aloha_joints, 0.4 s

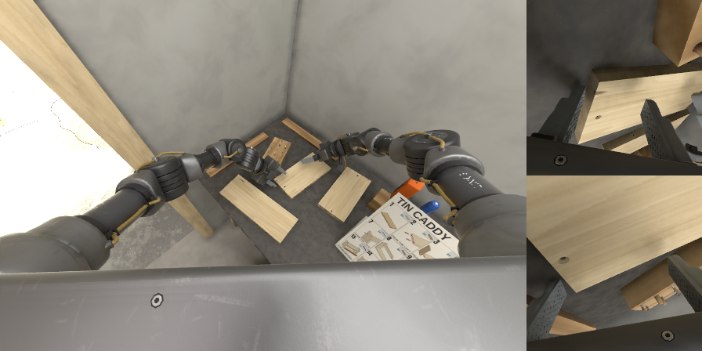R joints 65 26 -116 43 -11 30 91, 666 -245 34, 29 58 -76, -65 71 29, 106. L joints 53 2 -80 50 -44 -3 -24, 552 -84 35, 6 -61 -79, 57 -62 53, 59. Torso joints 863. Base. Camera 119 -2 764, 53 -2 -85, -3 -100 0
[0.926, 0.032, -1.392, 0.864, -0.770, -0.054, -0.411, 0.53, 1.126, 0.460, -2.017, 0.756, -0.194, 0.525, 1.592, 0.96, 0.863, 0.000, 0.000, 0.000]

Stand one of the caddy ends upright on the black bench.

[0.935, 0.004, -1.397, 0.815, -0.768, -0.035, -0.420, 0.53, 1.128, 0.469, -2.012, 0.794, -0.196, 0.494, 1.592, 0.96, 0.863, 0.000, 0.000, 0.000]
